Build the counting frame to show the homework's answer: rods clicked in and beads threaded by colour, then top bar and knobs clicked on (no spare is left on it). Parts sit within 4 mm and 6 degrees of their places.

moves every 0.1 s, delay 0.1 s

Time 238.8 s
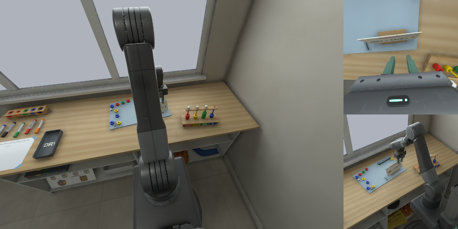C548 R477658416501600500594500533032e473530355 E489549

R448507505500496500500
R449508505500496501500
R449508506500495501500
R449508506500495501500
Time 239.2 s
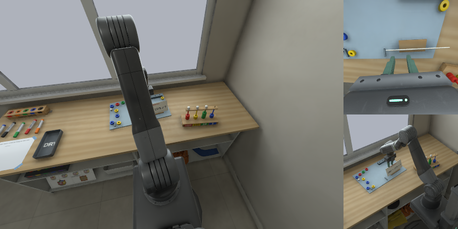C548 R454662418501600499592500539032e461536357 E489549

R449508505500496501500
R449507506501496500500
R449507506501496500500
R449508506500495501500
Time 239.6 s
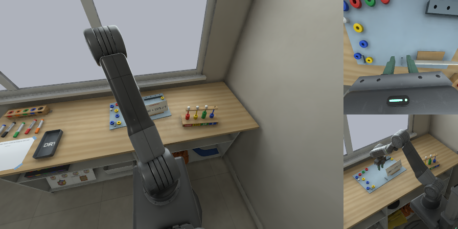C548 R431665421501600500589499545032e448543358 E489549

R449508506500495501500
R449508506500496501500
R449507505500496501500
R450507506500496500500
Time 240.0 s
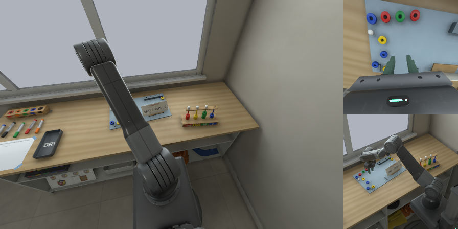C548 R408669424500600499586500551032e436553359 E489549

R452509506500496500500
R456512505500496501500
R466514503501497501500
R481516502
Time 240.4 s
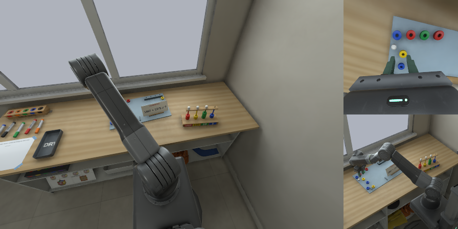C548 R387674427501600499583500556032e426567360 E489549

R493514501500499501500
R499509500
R501504499
R501501499
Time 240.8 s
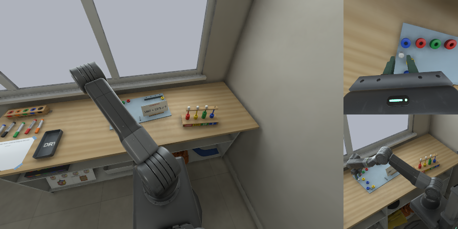C548 R383680428500600499582500557032e424571361 E489549

hold
hold
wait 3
R503499499
hold
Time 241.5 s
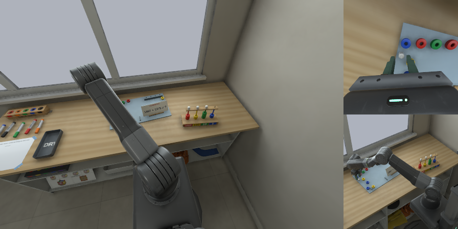C548 R384680428500600499582500557032e424571361 E489549

hold
hold
R501505500
R501511500
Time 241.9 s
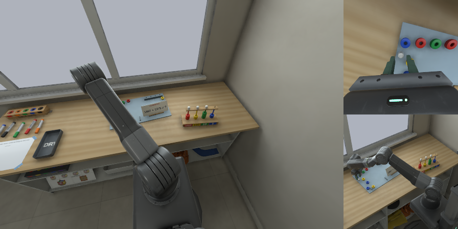C548 R384681428500600499582500557032e424571362 E489549

R501514500
R501513500
R501509499
R501504499
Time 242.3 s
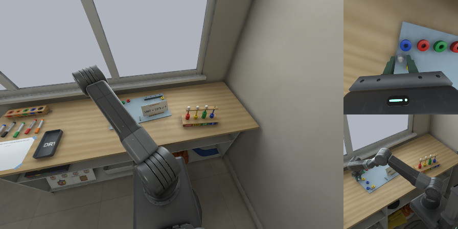C548 R384687428500600499582500557032e423575363 E489549

hold
hold
R501499500500500500468
hold
hold
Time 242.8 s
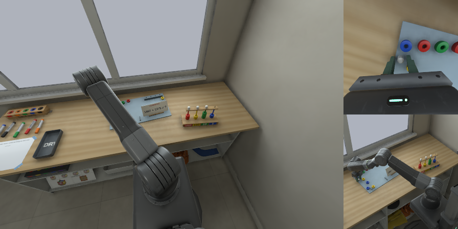C548 R384687428500600499582500557032e423575363 E489549

hold
hold
R501499499
hold
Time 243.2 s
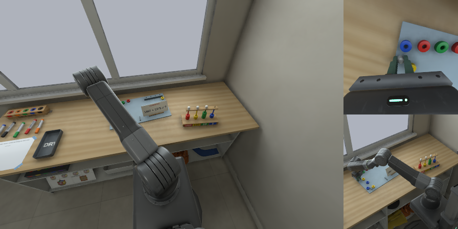C548 R384687428500600499582500557017e423575363 E489549

hold
R501492499
R502483499
R508470499500501500500
R515462498
